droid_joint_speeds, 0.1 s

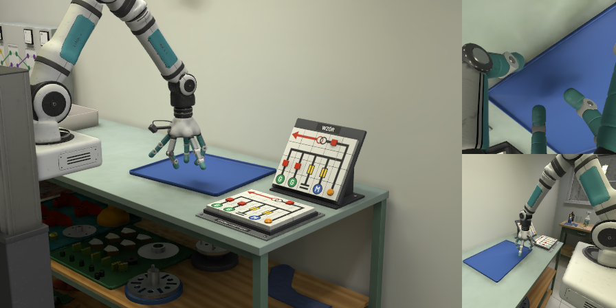R joints 6 26 119 -1 35 -11, 514 -49 951, 0 -1 -100, 100 10 0, 61, tips 0 -38 146, 113 -37 129, 23 31 147, -22 31 146, -111 -36 131. Torso joints 744. Base. Camera -882 -1652 1574, 68 68 -27, 70 -71 -1

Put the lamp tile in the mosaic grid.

[-0.33, 0.35, -0.11, -0.01, -0.24, 0.34, 0.61, 0.000, 0.000, 0.000, 0.000, 0.000, 0.000, 0.000, 0.000, 0.000, 0.000, 0.000, 0.000, 0.000, 0.000, 0.000, 0.000, 0.000, 0.000, 0.00]
